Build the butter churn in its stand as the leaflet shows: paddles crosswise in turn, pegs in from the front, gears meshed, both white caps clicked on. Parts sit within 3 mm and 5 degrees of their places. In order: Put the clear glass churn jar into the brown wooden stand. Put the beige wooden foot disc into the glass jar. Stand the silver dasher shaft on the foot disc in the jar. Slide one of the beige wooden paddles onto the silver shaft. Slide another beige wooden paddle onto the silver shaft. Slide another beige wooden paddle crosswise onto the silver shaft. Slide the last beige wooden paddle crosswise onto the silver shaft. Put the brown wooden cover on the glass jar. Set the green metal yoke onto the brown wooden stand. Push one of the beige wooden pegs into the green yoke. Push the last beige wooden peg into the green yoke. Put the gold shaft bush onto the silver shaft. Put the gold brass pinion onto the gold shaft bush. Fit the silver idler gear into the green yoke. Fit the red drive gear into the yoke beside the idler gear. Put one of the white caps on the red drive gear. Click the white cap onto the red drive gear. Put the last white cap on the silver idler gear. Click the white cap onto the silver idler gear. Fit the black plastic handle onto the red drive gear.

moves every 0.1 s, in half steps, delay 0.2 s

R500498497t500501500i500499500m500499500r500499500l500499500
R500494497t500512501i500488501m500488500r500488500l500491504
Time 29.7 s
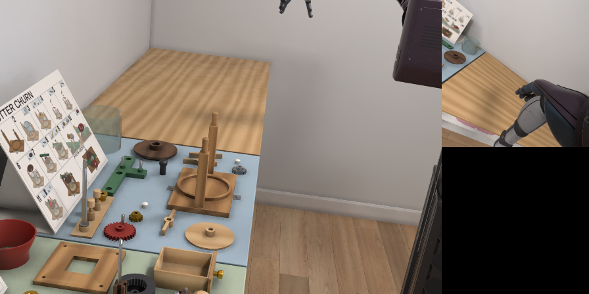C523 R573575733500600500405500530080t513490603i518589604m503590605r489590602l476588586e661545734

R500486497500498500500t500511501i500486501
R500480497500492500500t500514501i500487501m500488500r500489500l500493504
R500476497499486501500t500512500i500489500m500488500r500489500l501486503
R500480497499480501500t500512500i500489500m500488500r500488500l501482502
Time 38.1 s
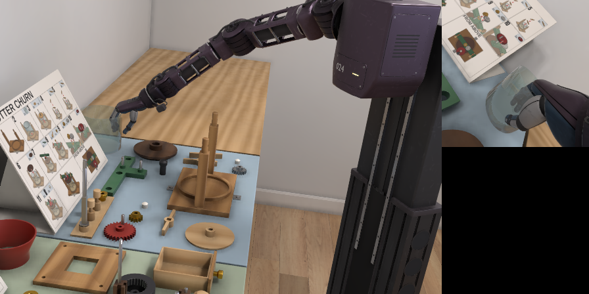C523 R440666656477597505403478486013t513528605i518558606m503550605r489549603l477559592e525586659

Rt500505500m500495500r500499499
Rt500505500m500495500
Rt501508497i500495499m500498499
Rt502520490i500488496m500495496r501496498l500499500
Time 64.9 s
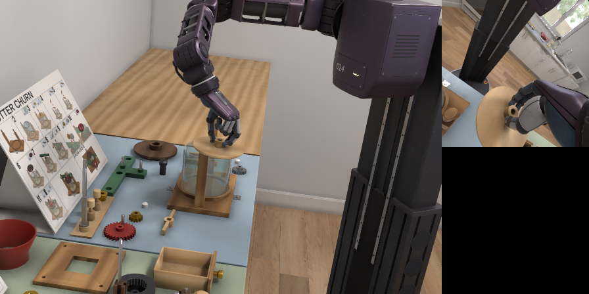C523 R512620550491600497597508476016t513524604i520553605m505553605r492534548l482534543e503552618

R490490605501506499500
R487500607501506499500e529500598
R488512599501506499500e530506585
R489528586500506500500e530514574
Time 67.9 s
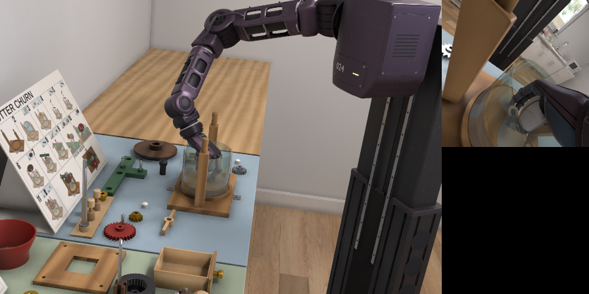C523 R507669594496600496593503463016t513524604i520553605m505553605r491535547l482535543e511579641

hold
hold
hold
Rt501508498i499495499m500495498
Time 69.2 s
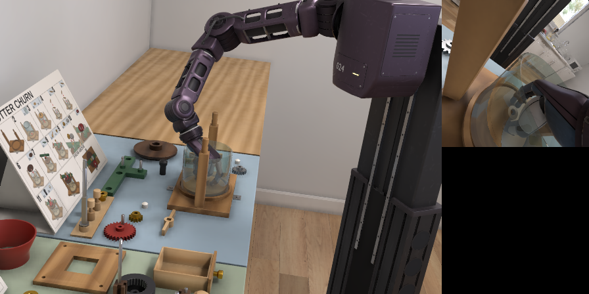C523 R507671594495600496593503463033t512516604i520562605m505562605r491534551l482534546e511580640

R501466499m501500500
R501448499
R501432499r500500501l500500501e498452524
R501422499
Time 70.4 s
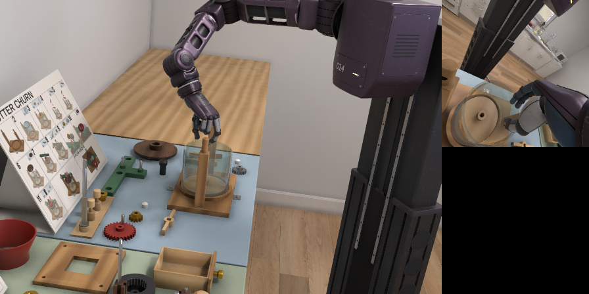C523 R501638588495600496583502444026t513521604i520559605m505560605r491534555l482533549e512561650

R465470464499540499500t499500500i500500501m500500501r500500501l501500501
R465472464499540499500t499496501i500501501
R464476463497538500500l500500501
R462482461497538500500t500496501i500501500e492486486
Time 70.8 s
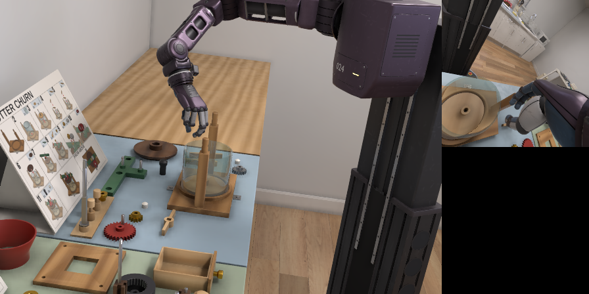C523 R494632581496600497563500423021t513524603i520558605m505558605r491534555l482533550e511560649

R459488459497538500500
R455496457499540499500
R457506456499540499500
R459516459499538501500
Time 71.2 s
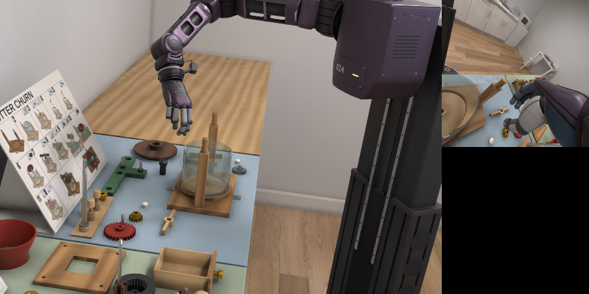C523 R485629573496600497539499408026t512520604i520559605m505558605r491534555l482533550e509558644

R462520461499536501500
R466522466499534501500
R472522471499528501500
R482516481499520501500e495500480
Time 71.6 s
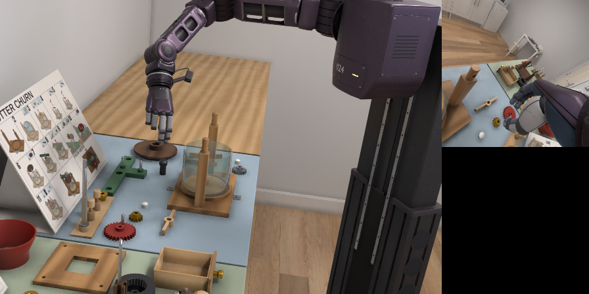C523 R476633565495600497514498401026t512520604i520559605m505558605r491534555l482533550e506560637

R492508489500512500500
R497502494
hold
hold
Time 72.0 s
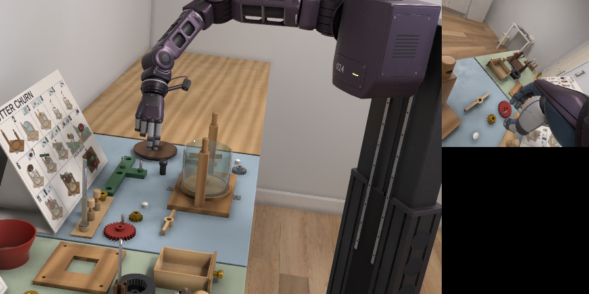C523 R473635562495600497504497400026t512520604i520559605m505558605r491534555l482533550e505560633

hold
hold
hold
R506498500
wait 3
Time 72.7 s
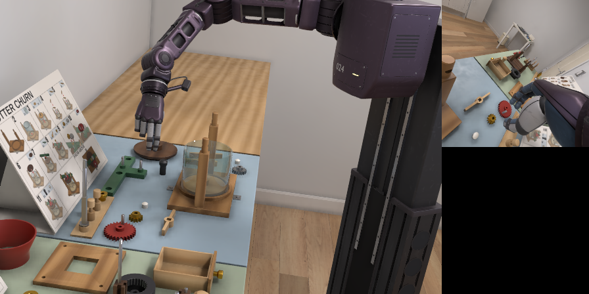C523 R473636562495600497504497400026t512520604i520559605m505558605r491534555l482533550e505560634

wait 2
Re501504504
hold
R503496500e501508507
Re501510510
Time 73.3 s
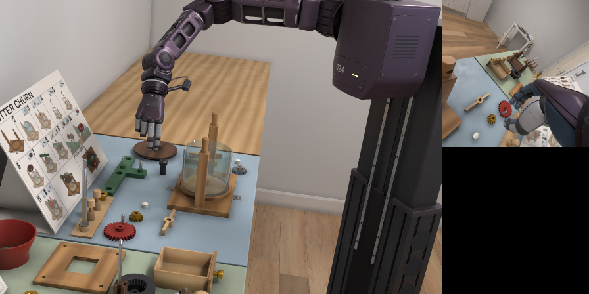C523 R473636562495600497504497400026t512520604i520559605m505558605r491534555l482533550e505560634

Re503514509
Re503510506
Re503512506
Re504514507
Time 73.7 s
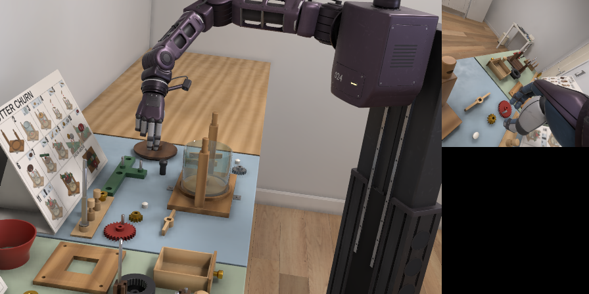C523 R473635562495600497504497400026t512520604i520559605m505558605r491534555l482533550e506563635

Re504520510
Re506518509
Re504518507
Re504520507
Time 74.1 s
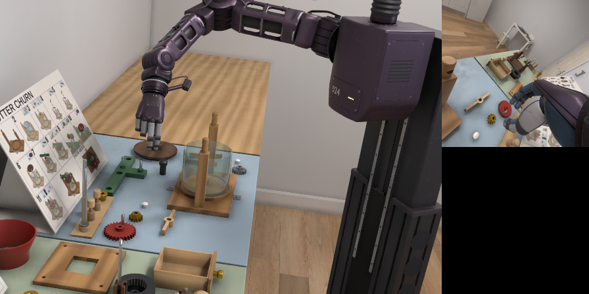C523 R473635562495600497504497400026t512520604i520559605m505558605r491534555l482533550e507566637

Re506518506
Re506520506
Re506522506
Re506522506
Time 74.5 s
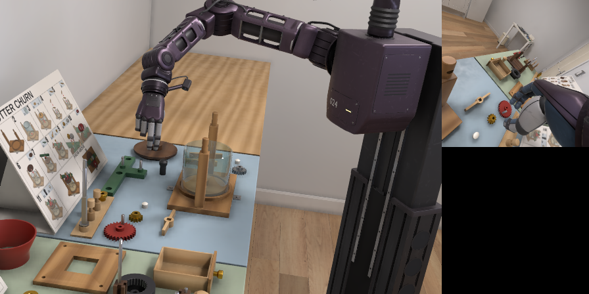C523 R473635562495600497504497400026t512520604i520559605m505558605r491534555l482533550e508570638

Re506522506
Re506522503
R501500499e506520503
Re504516501
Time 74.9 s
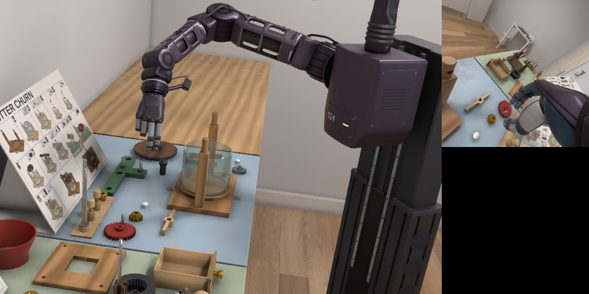C523 R473635562495600497504497400026t512520604i520559605m505558605r491534555l482533550e509574639

hold
Re503510503
hold
hold
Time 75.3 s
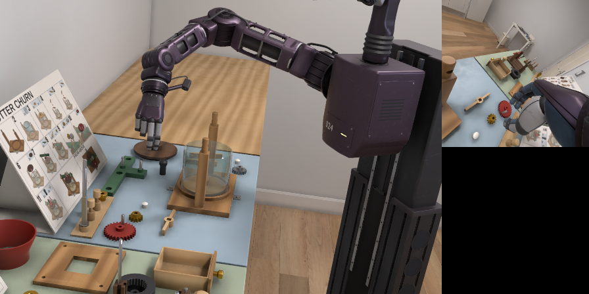C523 R473635562495600497504497400026t512520604i520559605m505558605r491534555l482533550e509577639

hold
hold
R499498493500506500500
R492496489500512500500
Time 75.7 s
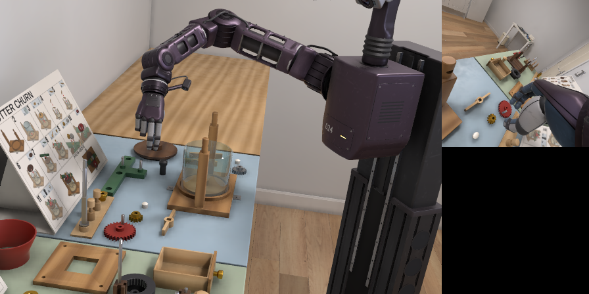C523 R473635562495600497504497400026t512520604i520559605m505558605r491534555l482533550e510577639

R482492479499520501500
R475490471497528500500e495498480
R468486467499534499500
R464486463499538499500
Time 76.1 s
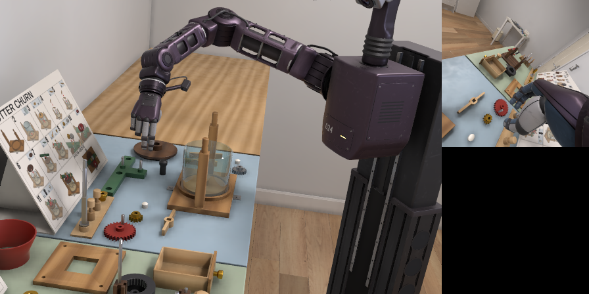C523 R469634559495600497490496401026t512520604i520559605m505558605r491534555l482533550e509576636

R462484461500540500500e495482458
R464484463499540501500e495490460
R464484463497540500500e495492458
R461484463497540500500e495492449
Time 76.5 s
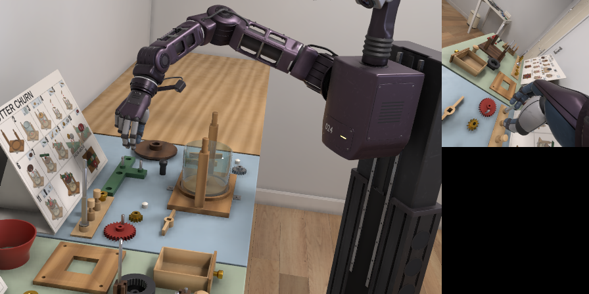C523 R461631551495600498463496407026t512520604i520559605m505558605r491534555l482533550e508573627

R462486461499540499500e496496448
R465488461500540500500e496500445
R465490461499542501500e498502443
R465490461499540501500
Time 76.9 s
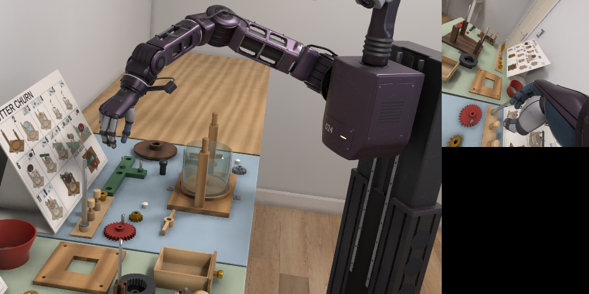C523 R452628543496600498438496422026t512520604i520559605m505558605r491534555l482533550e507572616

R464492460497540500500
R462498461500540500500e502524428
R464504463500534500500e504532426
R468510470499528501500e505534436
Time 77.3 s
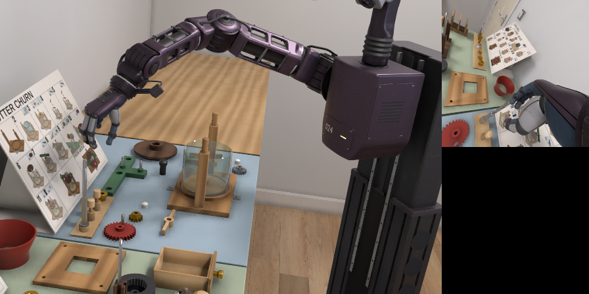C523 R444627535496600498418495443026t512520604i520559605m505558605r491534555l482533550e507575602

R479514481499520501500e503532458
R490514490500510500500
hold
hold
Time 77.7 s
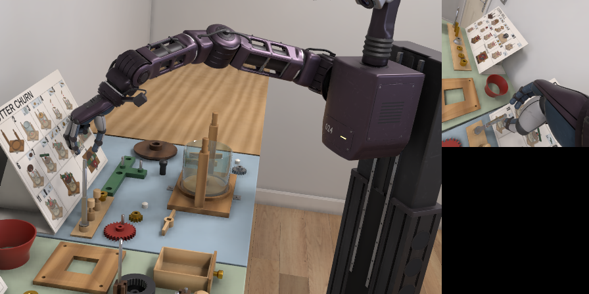C523 R439630531496600498410496456026t512520604i520559605m505558605r491534555l482533550e508581592

hold
hold
hold
R501512499
R503526500
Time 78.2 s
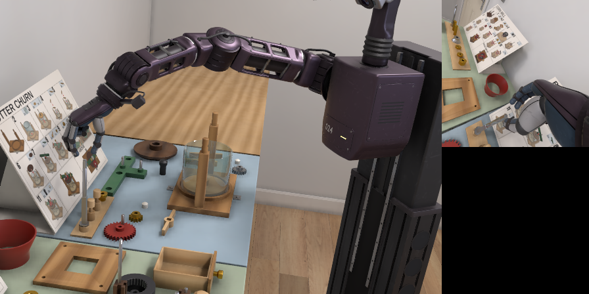C523 R439630531496600498410496456026t512520604i520559605m505558605r491534555l482533550e508581592

R503540500
R504550501e494532508
R504548501499502501500
R503540503t500505500i500495500m500495500
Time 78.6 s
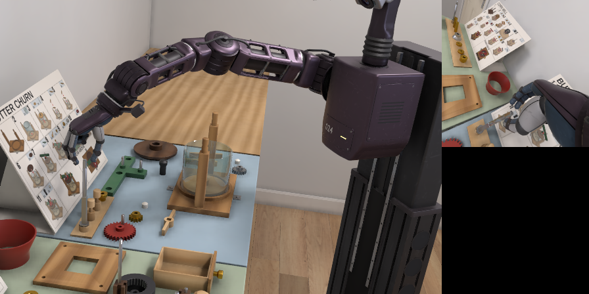C523 R439638531496600498410496456026t512520604i520559605m505558605r491534555l482533550e507586592

R503528500
R501518499t500505500i500494500m500494500
Rt500504500i500494500m500494500
Rt500504500i500494500m500494500
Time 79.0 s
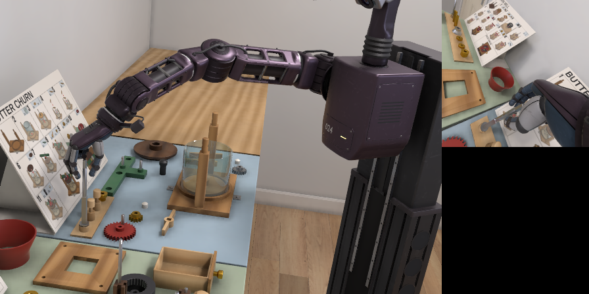C523 R439644531496600497410495457016t513525604i520554606m505554605r491534555l482533550e506590592

Rt500504500i500494500m500494500
Rt500504500i500494500m500494500
Rt500505500i500494500m500494500
Rt500503500i500495499
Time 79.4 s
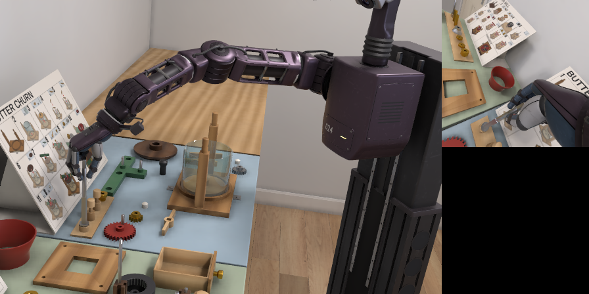C523 R439645531496600497410495457005t513529605i520547606m505546606r491534555l482533550e506590592

Rt500505498i499497498m500498498
R504500499t501510496i498496498m499497497r500500498l501500498
R504494499t501512496m499496497
R503484500i499495498m499495497r500500497
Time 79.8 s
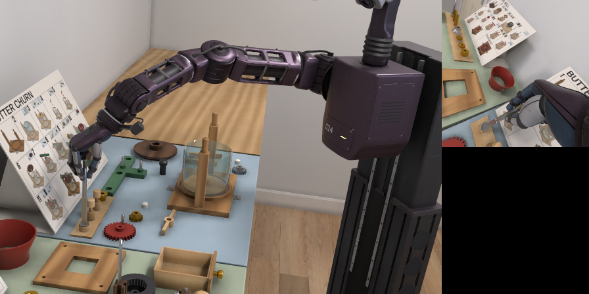C523 R439645531496600497410495457002t513530604i520545605m505545605r491534555l482533550e506590592

R507470501500498500500i499493497m500495498l501500498
R516454502t501507498m500496499r500500498
R531442503500496500500i498495498m500498499r500500498l500500498
R551440506500492500500t501508497i498495498m500497498r500500498l500500498
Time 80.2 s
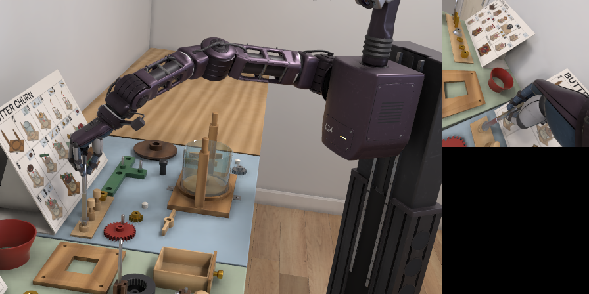C523 R440640532496600497410495456000t513531604i521545605m505543605r492534552l483533547e506586594

R568444509500488500500t501509497m500496498r500500498e505434554
R580452511500488500500t501510497i498494498r500500498l500501498
R586462511500488500500r500501498
R583470511501488499500
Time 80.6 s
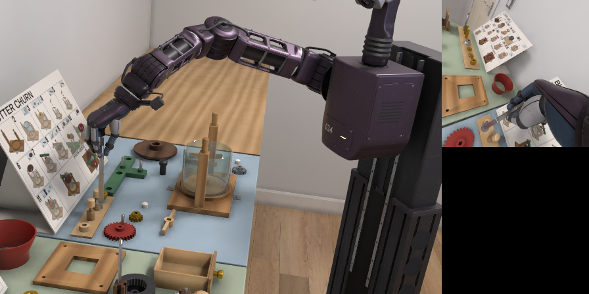C523 R452628534495600497414494450001t513531604i520545605m505543605r492534550l482533545e507573605

R569480508501490499500r500501498l500501499
R551488503501492499500
R531494503
R514496500
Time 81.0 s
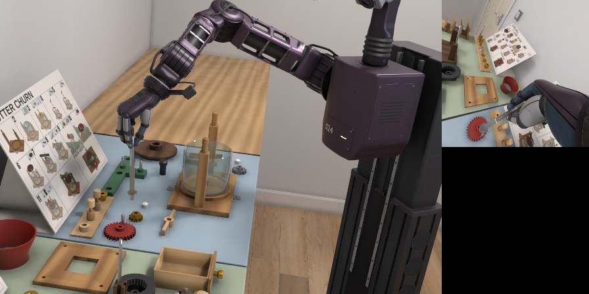C523 R466624535495600497417494444001t513531604i520546606m505543605r492535548l482534543e509567613

hold
Rr500501499l500501499
hold
B500500499
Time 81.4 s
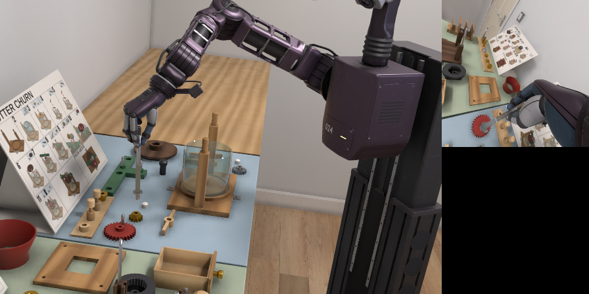C523 R467624536496600497418495444001t513531604i520546606m505543605r492535547l482535543e509566614

B496499491
B489497475
B482495459
R508494506 B477494445
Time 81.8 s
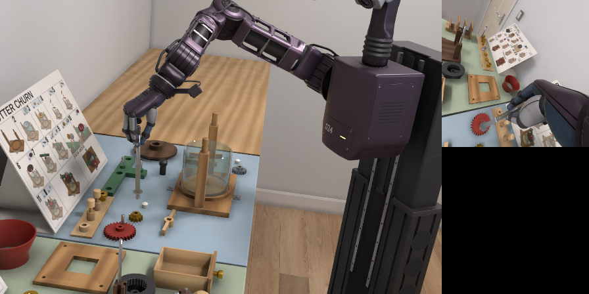C523 R467624541496600498416496446001t513531604i520546606m505543605r492536547l482536542e512566618

B474493437
B472493434
B473494438
B477495446
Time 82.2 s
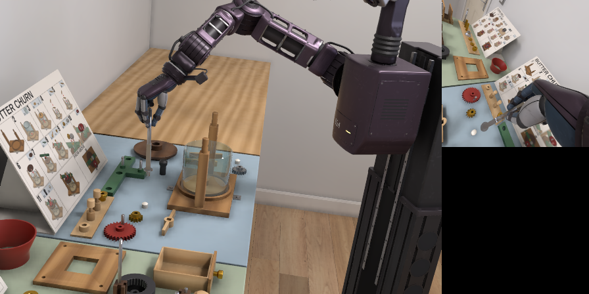C523 R472624576496600498407495463001t513531604i520546606m505543605r492536547l482536542e529566643

Rt500509497 B482495457
B490497474
hold
R496502496
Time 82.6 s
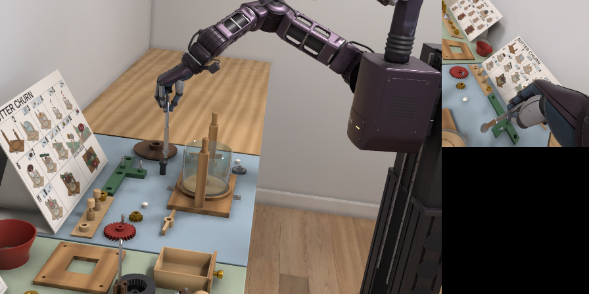C523 R479623599495600498403495475001t513531604i520546606m505543605r492536547l482535542e544567658

hold
hold
hold
hold
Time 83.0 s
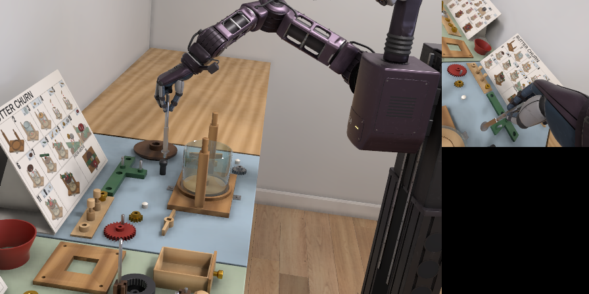C523 R478624599495600499403495475001t513531604i520546606m505543605r492536547l482535542e544567658

hold
hold
hold
hold
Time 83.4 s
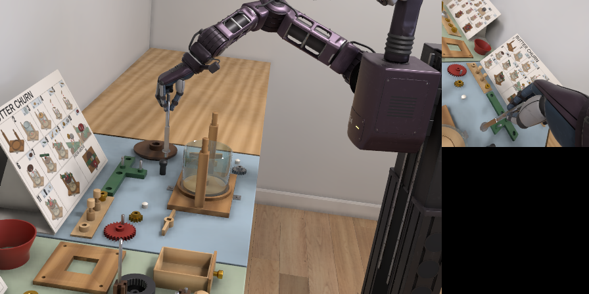C523 R478624599495600499403495475001t513531604i520546606m505543605r492536547l482535542e544567658

R509484497
R514468495500498500500
R526446492500494500500
R535428490500492500500
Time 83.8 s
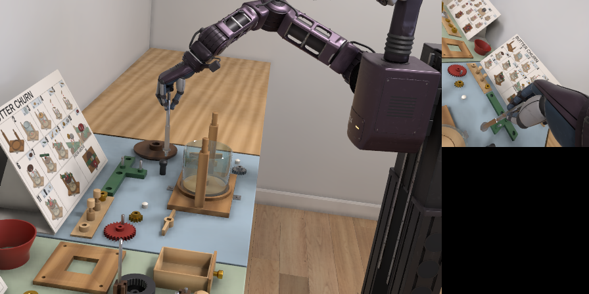C523 R480621599495600498403495475001t513531604i520546606m505543605r492536547l482536542e545565659

R548420486500490500500
R558424485500490500500e531456512
R567450482500490500500
R574480481500490500500
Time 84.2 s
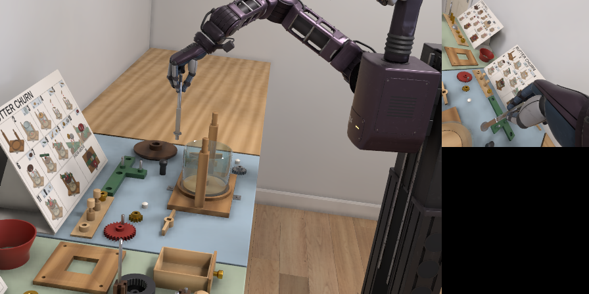C523 R489606597495600498405495468000t513531604i520545606m505543605r492536547l482536542e550557662

R574518481501490499500
R567548482501492499500
R550566485500494500500t499509497
R533572490500496500500e489518503
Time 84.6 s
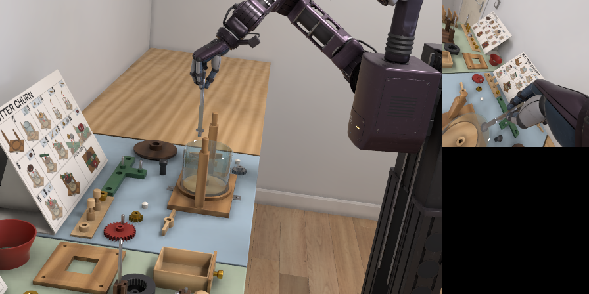C523 R503608593495600498408495462000t513531604i520546606m505543605r492536547l482536542e553555665

R517572495e483524497
R507570496e480530497
R503564497499498499500e479534498
R501558499e482532498
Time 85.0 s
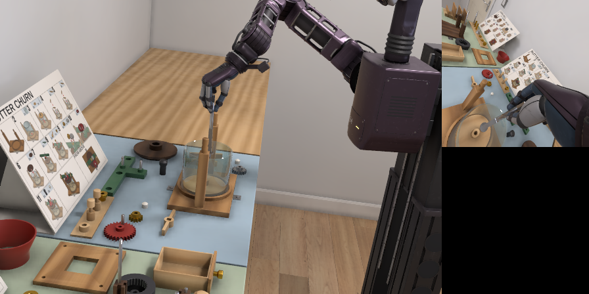C523 R507623592495600498408495460000t512531604i520545606m505543605r492536547l482536542e550560664

R503544500500500500500
R503526497
R503510497
hold
